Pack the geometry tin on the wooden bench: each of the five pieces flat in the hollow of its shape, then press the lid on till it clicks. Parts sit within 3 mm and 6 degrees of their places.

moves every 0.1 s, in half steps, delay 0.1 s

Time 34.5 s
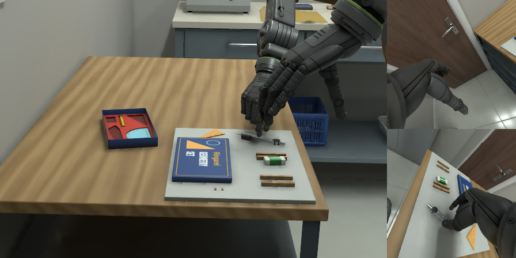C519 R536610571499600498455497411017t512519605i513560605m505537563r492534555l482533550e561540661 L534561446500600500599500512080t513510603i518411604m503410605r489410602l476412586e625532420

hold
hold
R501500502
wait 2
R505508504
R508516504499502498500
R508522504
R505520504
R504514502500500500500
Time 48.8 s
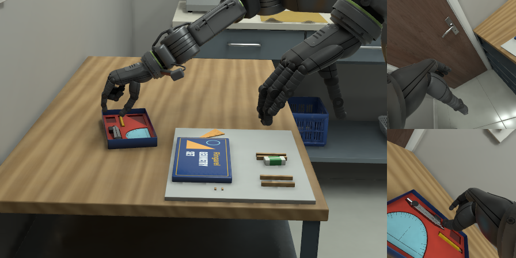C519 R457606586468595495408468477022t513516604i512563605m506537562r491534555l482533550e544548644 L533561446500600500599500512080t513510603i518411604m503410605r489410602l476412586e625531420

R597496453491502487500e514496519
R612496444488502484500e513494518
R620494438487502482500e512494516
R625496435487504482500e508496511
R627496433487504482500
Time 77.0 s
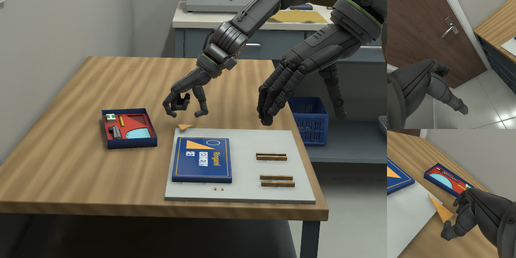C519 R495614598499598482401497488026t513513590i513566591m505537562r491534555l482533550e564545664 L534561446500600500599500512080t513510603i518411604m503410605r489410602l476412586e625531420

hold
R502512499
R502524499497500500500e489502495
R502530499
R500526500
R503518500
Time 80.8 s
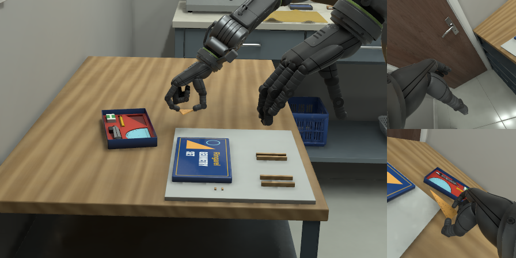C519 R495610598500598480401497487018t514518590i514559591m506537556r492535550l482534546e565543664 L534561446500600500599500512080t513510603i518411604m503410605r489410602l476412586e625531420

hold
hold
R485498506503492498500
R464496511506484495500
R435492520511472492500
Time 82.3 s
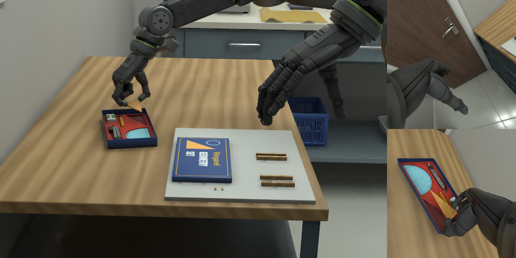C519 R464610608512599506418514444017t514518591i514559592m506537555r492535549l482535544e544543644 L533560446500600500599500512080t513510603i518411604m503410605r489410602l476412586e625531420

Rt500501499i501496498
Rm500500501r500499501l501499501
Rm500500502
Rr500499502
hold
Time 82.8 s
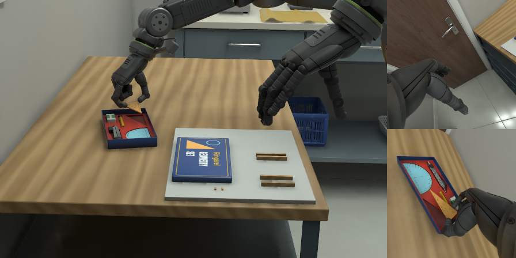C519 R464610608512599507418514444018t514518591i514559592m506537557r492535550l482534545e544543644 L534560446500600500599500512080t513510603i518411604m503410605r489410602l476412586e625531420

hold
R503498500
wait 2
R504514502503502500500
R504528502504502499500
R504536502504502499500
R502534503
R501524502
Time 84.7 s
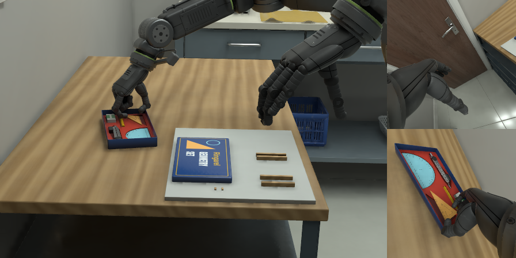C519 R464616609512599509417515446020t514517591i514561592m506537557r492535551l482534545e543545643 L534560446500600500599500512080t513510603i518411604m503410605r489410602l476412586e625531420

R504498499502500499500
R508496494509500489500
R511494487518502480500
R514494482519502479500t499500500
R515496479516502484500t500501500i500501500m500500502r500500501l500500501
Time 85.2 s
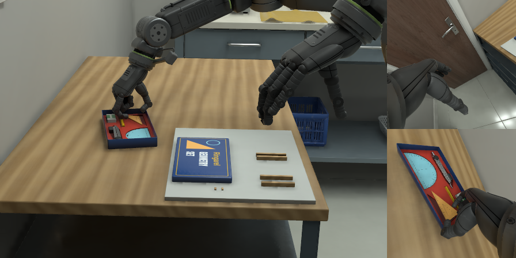C519 R465616607520597515419525447022t514515591i514561592m506537557r492535551l482534545e541544639 L534560446500600500599500512080t513510603i518411604m503410605r489410602l476412586e625531420

Rm500500504r500499502l500500502
R508498494504500495500i499501500
Rr500500502
R503500500l500500501
Ri500501500r500500501l500500501
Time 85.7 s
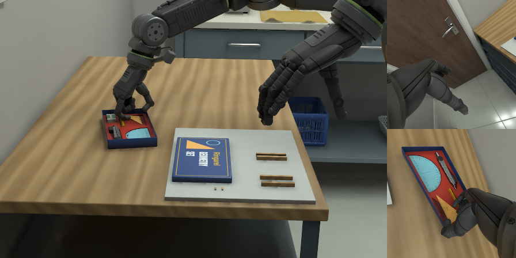C519 R467615606524595519420530449021t514516591i514562592m506537561r492534553l482534547e540543637 L534560446500600500599500512080t513510603i518411604m503410605r489410602l476412586e625531420

Rr500500501
hold
R507502503
R510502503
R512502506e504494505
R513502511e505492506
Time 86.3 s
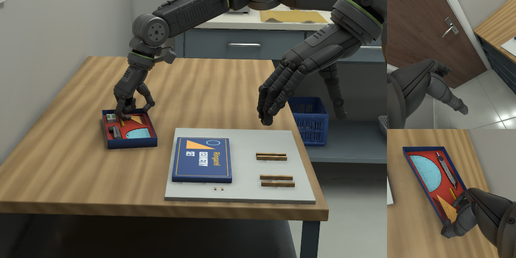C519 R467616606524595519420530449021t514516591i513563592m506537561r492534554l482534548e540543638 L534561446500600500599500512080t513510603i518411604m503410605r489410602l476412586e625531420

R514502512
R512500513
R510500510
Ri500499500
R504498502
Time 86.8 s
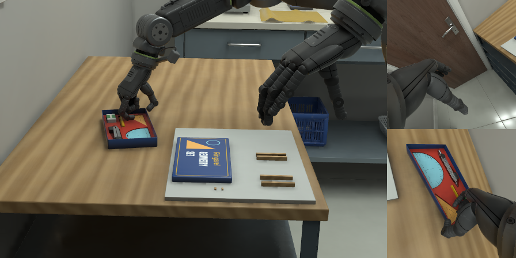C519 R469616608524595519420530449021t514516591i514563591m506537561r492534554l482534548e541542640 L534560446500600500599500512080t513510603i518411604m503410605r489410602l476412586e625531420

R502494499
R502478499
R502460499l501500501
R500448500m500500501r500500501l501499502
R501448502
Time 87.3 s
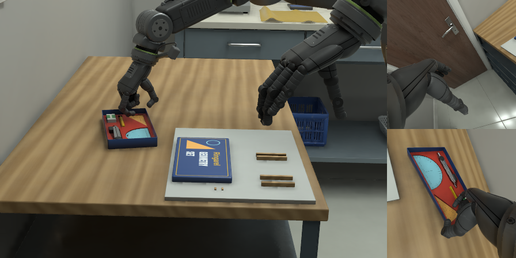C519 R469611608524595519420530449021t514516591i514562591m506537561r492534554l482533549e542540640 L534560446500600500599500512080t513510603i518411604m503410605r489410602l476412586e625531420

R501462502m500500501
hold
R503490500
Rm500500501
hold
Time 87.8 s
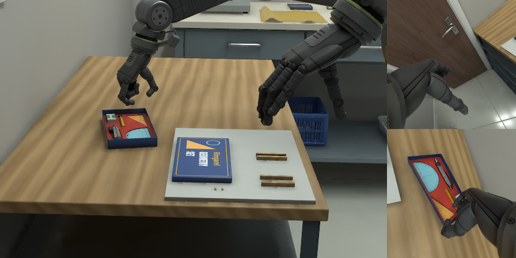C519 R469607608524595519420530449021t514516591i514562591m506537562r492534555l482533550e542538641 L534561446500600500599500512080t513510603i518411604m503410605r489410602l476412586e625531420

hold
Ri500501500
Rt500497504i499507503m499500504r500500501
Rt500484510i500522505m498510520r499501513l500499504
Rt500470509i502537502m498539534r497519535l499505525
Rt499460498i504537496m498566525r496555539l495533538
Rt497467490i504525494m500564508r497572520l492568520
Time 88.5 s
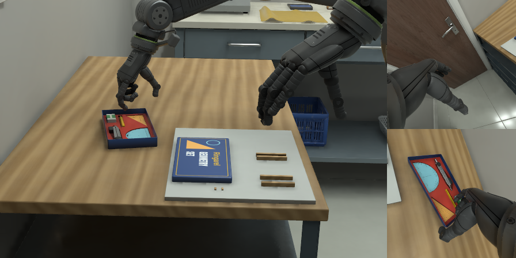C519 R469607608524595519420530449081t514489601i515597595m503570597r489550590l482537574e542538641 L534560446500600500599500512080t513510603i518411604m503410605r489410602l476412586e625531420

Ri503513494m501541494r500556501l491566499
Rt500493493l495543482
Rt501498496r501512494l500514487
R503498498501502502500t501502501i500498502m500497502r501501501l502501499
R513498481498506504500t500504503i500496504m500495504
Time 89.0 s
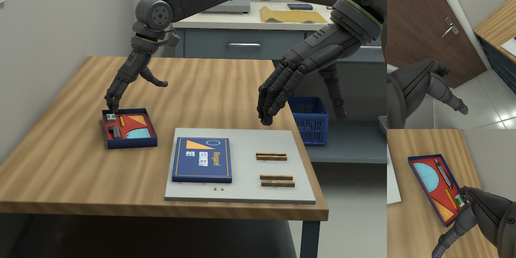C519 R469607607524595519420530449081t513470589i518609590m504610592r489609590l475603573e542538641 L534560446500600500599500512080t513510603i518411604m503410605r489410602l476412586e625531420

R525498460496512505500t500504504i500496504m500495504
R541498431494518509500t500503503i500498502m500499501r500498501e504474502
R556498406493524510500t500506505i500497502m500498501e504468499
R566498386492530513500t500499500i500498501m500499501e501474494
R572498377491532514500t500503501i500496502m500498501e495480486
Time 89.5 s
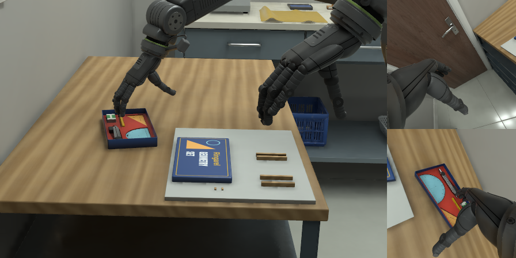C519 R476606594520597513412524458081t513476595i517604594m504605595r490605592l475601575e543533642 L534560446500600500599500512080t513510603i518411604m503410605r489410602l476412586e625531420

R574498373490534517500t500514506i500491505m500494502e487486475
R573496371490534517500t500501500i501500500m500499500e479486461
R574498370490534517500t500506503i500498501m500498501e471490447
R574498370490534517500t500492496i500505497m500504499e465494431
R574500370493534517500t500494497
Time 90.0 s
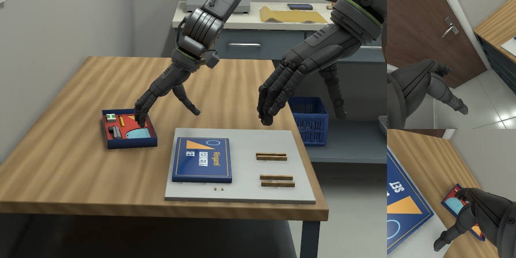C519 R490606568511599505403512478081t513481598i518601596m504602596r490605592l475601575e539530634 L534561446500600500599499512080t513510603i518411604m503410605r489410602l476412586e625531420

R574500373493534517500
R570508378493532517500e462502389
R564518390494530516500e466506381
R550528415497522512500
R535534443499516508500
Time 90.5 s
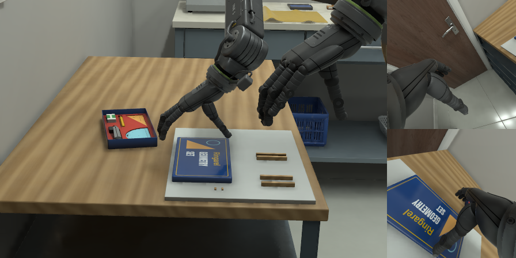C519 R502609545501600500400501499081t512475594i518604594m504605596r490605592l475601575e532531614 L534561445500600500599500512080t513510603i518411604m503410605r489410602l476412586e625531420

R519528469
hold
hold
R503500500498500501500
hold
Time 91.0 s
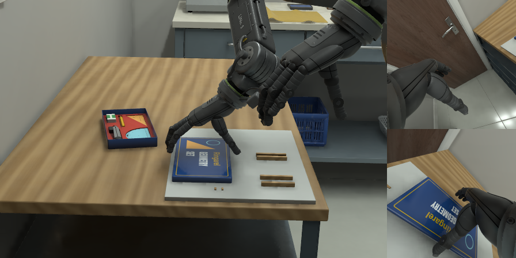C519 R504612541499600500400499502081t512475594i518604594m504605596r490605592l475601575e531534608 L534561446500600500599500512080t513510603i518411604m503410605r489410602l476412586e625531420

hold
R501508504
R501514504
R501520504
R501518504
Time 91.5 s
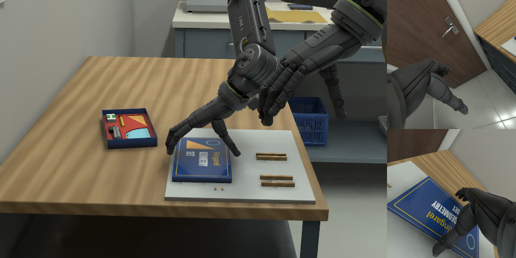C519 R504614541499600500400499502081t512475594i518604594m504605596r490605592l475601575e531535608 L534561446500600500599500512080t513510603i518411604m503410605r489410602l476412586e625531419

R502512503
hold
hold
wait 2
Rt500505503i500496503m500494504r500495504l501495504
Ri500491507m500490507r500490507
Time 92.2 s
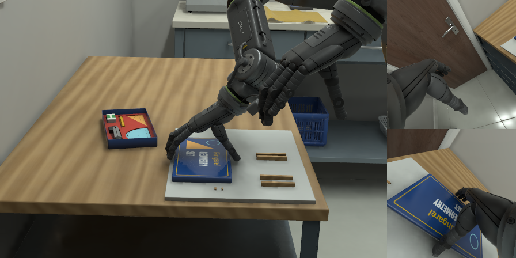C519 R504616541499600500400499502081t512475594i518604594m504605596r490605593l475601575e531536608 L534561446500600500599500512080t513510603i518411604m503410605r489410602l476412586e625531419

Rt500504503m500495503r500495503l501496504
Ri500497502m500495503r500495503l500496504
Rt500501500i500499499m500500499r499500500l500495504
Rt500506503i500499500m500499500
Rt500509504i500497501m500499500r500499500
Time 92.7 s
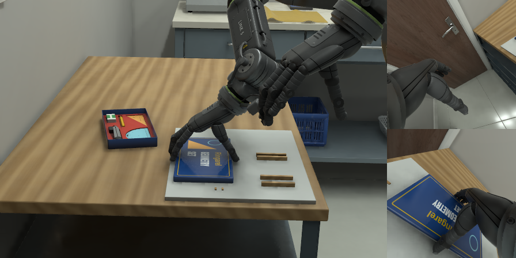C519 R504616541498600500400499502081t513477596i518598598m504598600r489598598l476593582e531536608 L534561446500600500599500512080t513510603i518411604m503410605r489410602l476412586e625531419

R501500502m500497501r501498501
Rt500509503i500493503m500494502l500498502
Rt499508503
Ri500492504m500493503r500496501
hold
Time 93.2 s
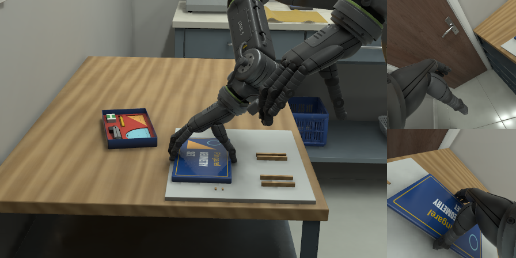C519 R504616541499600500400499502081t513481598i518599598m504599600r490599597l476590584e531536608 L534561446500600500599500512080t513510603i518411604m503410605r489410602l476412586e625531419

Rt498507502
Rr501498501
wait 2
R501500502t497505502r500496502
R501498502
hold
R502496503
hold
R502494503
R501492502
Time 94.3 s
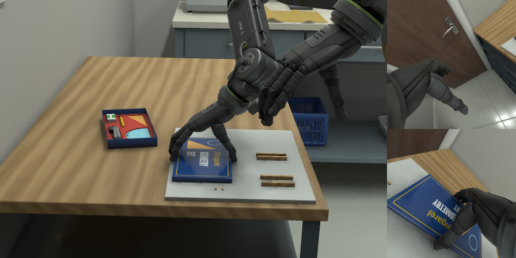C519 R504615541499600500400499502081t512480598i518598599m503598601r490598598l476590585e531536609 L534561446500600500599500512080t513510603i518411604m503410605r489410602l476412586e625531419

R501484502i500494502r501496502
R501476502
R489464513500498500500
R471454531500496500500r500494502e510466535
R444452555500492500500e515466556
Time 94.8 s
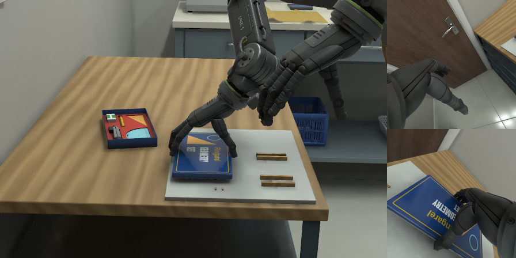C519 R503611542499600500400499502081t512480598i518598599m503598601r490598598l476590585e532533611 L534561445500600500599500512080t513510603i518411604m503410605r489410602l476412586e625531419

R420462574500490500500e519474568
R404474589500488500500e521488574
R397484596500486503500e521496571
R395488600500486503500
R393490601500486503500
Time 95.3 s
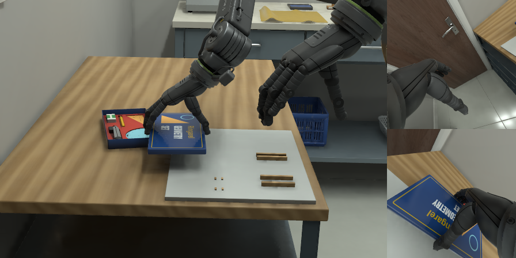C519 R487606557499600500400499494081t513480598i518598599m503598602r490597598l476590585e535530624 L534561446500600500599500512080t513510603i518411604m503410605r489410602l476412586e625531420

R393490601501486502500t497505502m501494501
R393492601501486502500
R394494599500486503500e507512520
R400496594500486503500
R415502581500488503500
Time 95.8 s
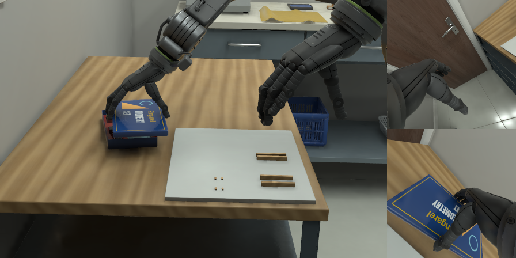C519 R466604576499600500401499484081t512479598i518597599m504597601r490597598l476590585e538532631 L534561446500600500599500512080t513510603i518411604m503410605r489410602l476412586e625532420

R436514561
R459518539500494503500t502509503i500494503m499498501r500501500l500503498
R479516522
Rt502498499i500504499m499503499r500502500
R499502506500500500500t501495499i500504499m500503500
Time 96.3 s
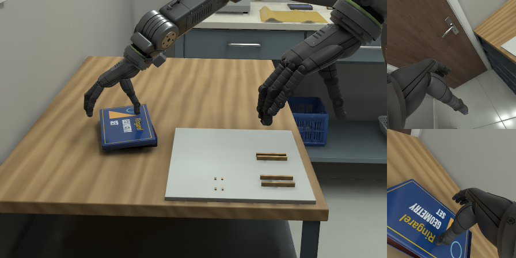C519 R455607586498600500402498479081t512491602i518589603m503592603r490594600l476592583e537537631 L533561446500600500599500512080t513510603i518411604m503410605r489410602l476412586e625532420

Rl500501499
Rm500501500
hold
hold
R513502493502502496500t500495497i500506497m500505497r500506496l500503497
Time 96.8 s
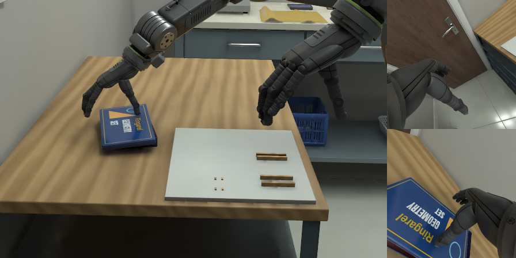C519 R455607586498600500402498479081t512485601i518594602m503595602r490595600l477591584e537537631 L534561446500600500599500512080t513510603i518411604m503410605r489410602l476412586e625532420

R530504481507504493500t502490494i500510493m500510493r500508495l500507494
R542508470511506487500t501490494r500508495
R549510465512508486500t499494496r500506496l499506495e492500481
R541508471511508487500t499498498e495504486
Rl499503497
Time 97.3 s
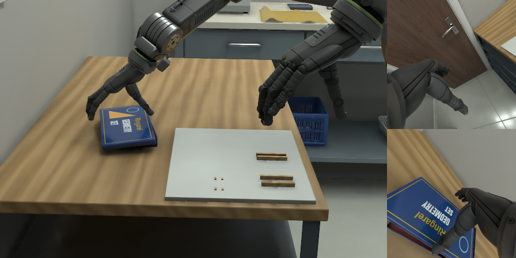C519 R461609581505600505402506483081t513475595i518603595m503604596r490605593l477597579e536536629 L534561446500600500599500512080t513510603i518411604m503410605r489410602l476412586e625532420

R514502492l499504496
hold
hold
hold
R501508502
R501516502
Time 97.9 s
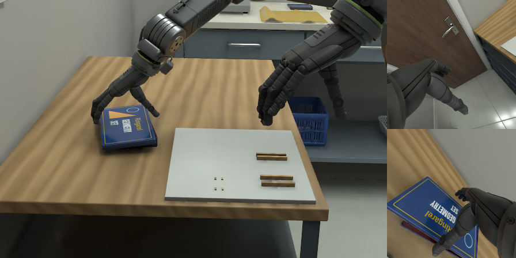C519 R463609580507600507402508484081t513475595i518604595m503605596r490605593l476600576e536536628 L534561446500600500599500512080t513510603i518411604m503410605r489410602l476412586e625532420

R501522502
R503520500
R503514500
hold
hold
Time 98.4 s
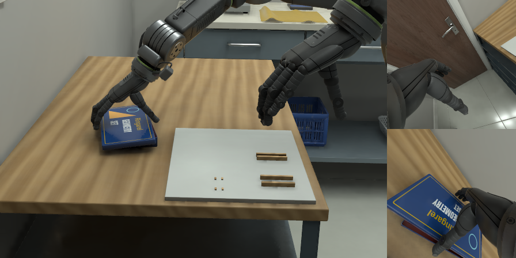C519 R463613580507600507402508484081t513475595i518604595m503605596r490605593l476600576e535538627 L534561446500600500599500512080t513510603i518411604m503410605r489410602l476412586e625532420

hold
hold
Rt500505503i500495504m500495504r500494504l501495505
Ri500490506m500490507
Ri500495504m500495504r500494504
Rt500499500i500499500m500495503r500494503l500496503
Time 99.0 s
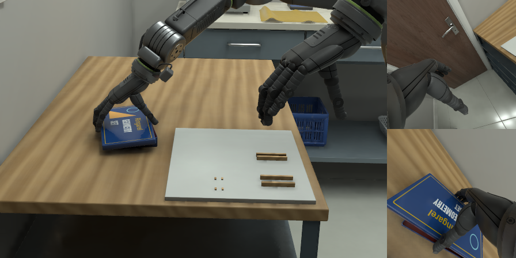C519 R463613580507600507402508484081t513477596i518599598m503599601r490600597l477595580e535538627 L534561446500600500599500512080t513510603i518411604m503410605r489410602l476412586e625532420

Rt500501500i500499500m500500499r500494503l500496503
Rt500505502i500496501m500499499r500499500
Rt500511505i500494503m500499500
Rt499509504m500497501
Ri500493503m500495502l499500500
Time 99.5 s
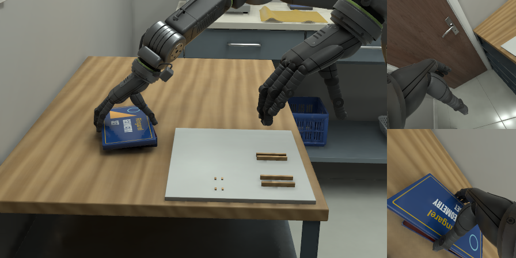C519 R463613580507600507402508484081t513480598i518599598m503599600r490599597l477590584e535538627 L534561446500600500599500512080t513510603i518411604m503410605r489410602l476412586e625532420

hold
Ri500492504r500498501
Rt499505502
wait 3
R501500502
R501498502
hold
Rt498504501r500497501
R501496502
hold
R501494502
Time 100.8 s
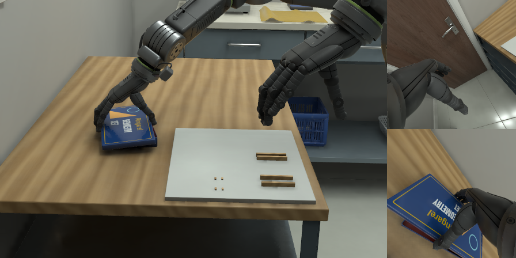C519 R463612580507600507402508484081t513481598i518599599m503598600r490598597l476589585e535538627 L534561446500600500599500512080t513510603i518411604m503410605r489410602l476412586e625532420

R502492503
R503488510498498501500
R503486518494496502500t497503501m500494502
R501488529491496504500
R501492536489496505500
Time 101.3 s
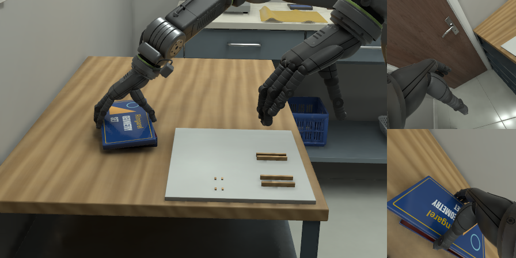C519 R463611581506600505402507483081t513481598i518599599m503598601r490598597l476589585e537538630 L534561446500600500599500512080t513510603i518411604m503410605r489410602l476412586e625532420

R500496542490496507500
R501498539490496507500
R501498529
hold
hold
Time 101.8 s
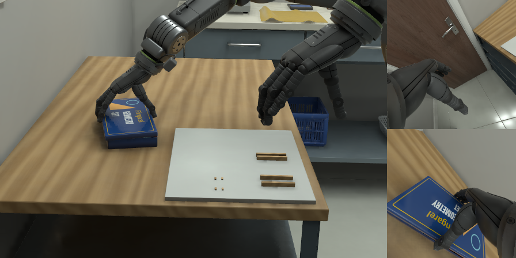C519 R462610588502600499402502480081t512480598i518598599m503598601r490598597l476589585e540539637 L534560446500600500599500512080t513510603i518411604m503410605r489410602l476412586e625532420

hold
hold
R503500498497500500500
R504500495493500500500t499503501i499493503
R504504495
R504506495
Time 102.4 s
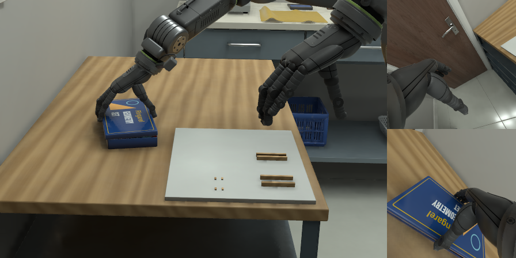C519 R463610587502600497402502480081t512480598i518598599m503598601r490598597l476589585e540539637 L534561446500600500599500512080t513510603i518411604m503410605r489410602l476412586e625532420

R503508498
R503508500
R502506503
R505504506
R506502508r501496502
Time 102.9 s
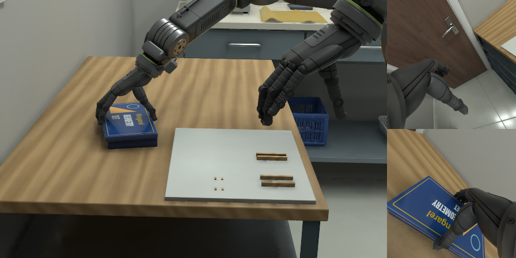C519 R463612587502600496402501480081t513480598i517598599m503598601r490598597l476589585e540540637 L534561446500600500599500512080t513510603i518411604m503410605r489410602l476412586e625532420

hold
R506502505497502502500
R505504504495502506500
R505508504493500507500
R502510503e501502502
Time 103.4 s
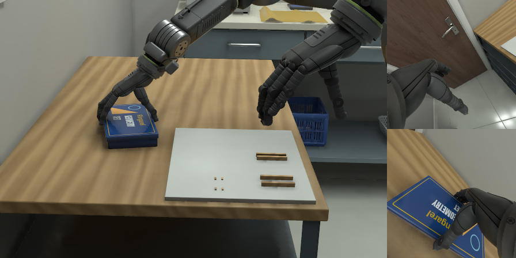C519 R463613588500600495402499481081t513480598i517598599m503598601r490598598l476589585e541541639 L534561446500600500599500512080t513510603i518411604m503410605r489410602l476412586e625532420

Re498500497
hold
R503502500m501494502r500495502
hold
hold
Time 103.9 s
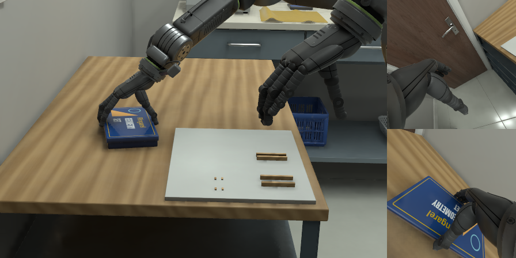C519 R463614588499600493402497480081t513480598i517599599m503598601r490598598l476589585e541541639 L534561446500600500599500512080t513510603i518411604m503410605r489410602l476412586e625532420

hold
Rt497502501i500497502m501497501r500498501
Rt499500500i500499500m499500500r501500500l500501500
Rt500499499i500501499m500501499r500501499
Rt500499499i500501499m500502499r500502499l500502499
Rt499498498i500502498m500502498r500502498l500503498
Rt498497498i500503498m500503498r500503498l500503498
Rt499496497i500504497m500504497r500504497l500507494
Ri500502498
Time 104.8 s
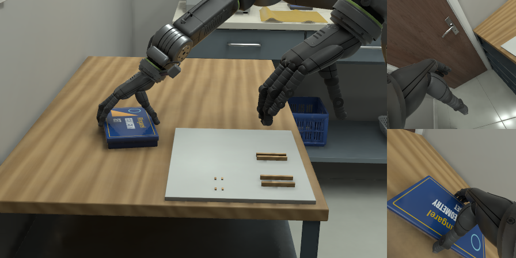C519 R463614588499600493402497480081t512476596i518602597m503602599r490601595l476592583e541541639 L534561446500600500599500512080t513510603i518411604m503410605r489410602l476412586e625532420

Rt501500499m500501498
Ri500499500
Rt500501501l500503497
hold
R501496502
R501490502l499503497
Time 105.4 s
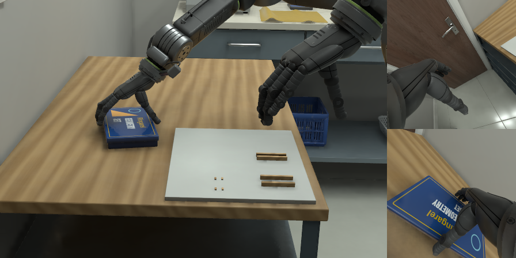C519 R463614588499600493402497480081t512476595i518603595m503603597r490604593l477596580e541541639 L534561446500600500599500512080t513510603i518411604m503410605r489410602l476412586e625532420

R501484502504500499500
R503480500513500498500
R502478499515500497500l499503497
R500476500
R501480502
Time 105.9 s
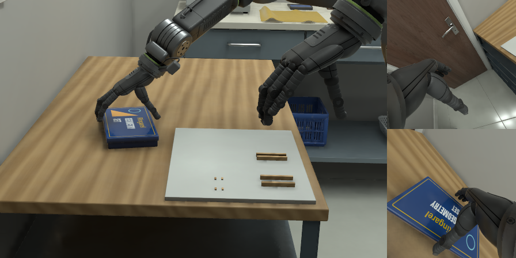C519 R463611588500600499402500480081t512476595i518603595m503603597r490604593l477597579e540538638 L534561446500600500599500512080t513510603i518411604m503410605r489410602l476412586e625532420

R501486502503500500500l499503497
hold
hold
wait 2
R504500502t500505503i500496503m500495504r500494504l500495504
R506500501t500511507i500490507m500489507r500489507l500490508
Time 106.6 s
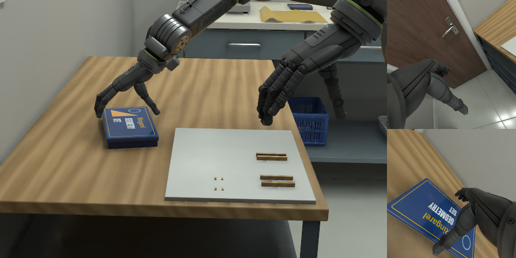C519 R463609588500600500402500480081t512476595i518603595m503603597r490604594l476598578e540538638 L534561446500600500599500512080t513510603i518411604m503410605r489410602l476412586e625532420

Rt500511506i500489507m500488507r500488508l500489508
R504500502t500508504i500488506m500488505r500488505
R504500502t500507503i500494503m500495503r500495502
R504502502t500506502i500497502m500496501r500496501
Ri500498502
